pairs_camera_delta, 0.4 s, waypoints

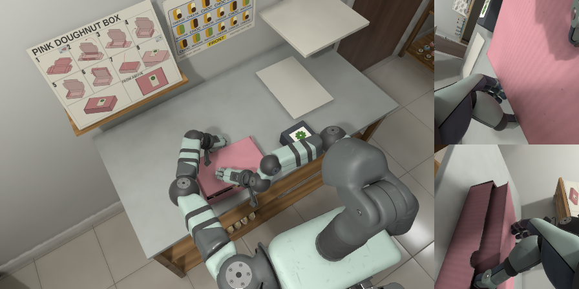R 56 130 1202, 6 5 100, -98 -18 6, 81, tips 19 -15 101, 14 98 99, 3 94 103, -11 92 101. L -2 23 1311, -11 40 91, -86 43 -29, 39, tips 12 -14 104, 18 -65 105, 3 -66 105, -10 -66 102. Base. Camera 1987, -7 -50 -86

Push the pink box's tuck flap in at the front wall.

R: position x=+4 y=+8 z=+0 rotation rx=-3.8 ry=+3.3 rz=-1.0 thumb thumb_x=-4 thumb_y=+1 thumb_z=+0 index index_x=+2 index_y=-3 index_z=+2 middle middle_x=+0 middle_y=+2 middle_z=-1 ring ring_x=+0 ring_y=+3 ring_z=-1 | L: position x=+1 y=+1 z=+0 rotation rx=+0.0 ry=+0.1 rz=+0.1 grip=+2 thumb thumb_x=+3 thumb_y=+1 thumb_z=+1 index index_x=+0 index_y=+0 index_z=+0 middle middle_x=+0 middle_y=+1 middle_z=+0 ring ring_x=+0 ring_y=+1 ring_z=+0 | base forward=+0 left=+0 turn_left=+0.0
